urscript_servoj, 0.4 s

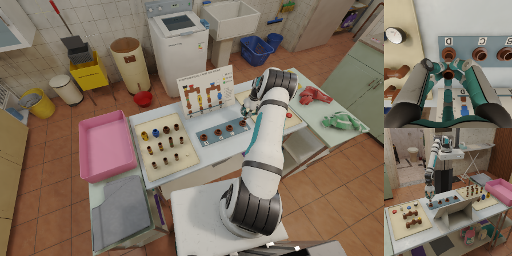R joints 31 65 68 0 47 -77, 629 -335 122, 0 0 -100, 69 73 0, 19, tips 0 -17 146, 17 -5 146, 11 14 147, -10 14 147, -15 -5 146. Torso joints 863. Base. Camera 14 170 978, 56 -12 -82, -20 -98 0
servoj([0.5338, 1.1367, 1.1861, 0.0017, 0.8182, -1.3460])
rq_move(225)
set_thumb([0.000, -0.017, 0.146])
set_index([0.017, -0.005, 0.146])
set_middle([0.011, 0.014, 0.147])
set_ring([-0.010, 0.014, 0.147])
set_little([-0.015, -0.005, 0.146])
set_torso([0.863])
set_base([0.000, 0.000, 0.0000])

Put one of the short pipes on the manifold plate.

servoj([0.5261, 1.2057, 1.1400, -0.0137, 0.8022, -1.3276])
rq_move(249)
set_thumb([0.000, -0.002, 0.138])
set_index([-0.004, 0.000, 0.133])
set_middle([-0.004, -0.004, 0.133])
set_ring([0.006, -0.002, 0.133])
set_little([0.002, 0.001, 0.135])
set_base([0.000, 0.000, -0.0001])
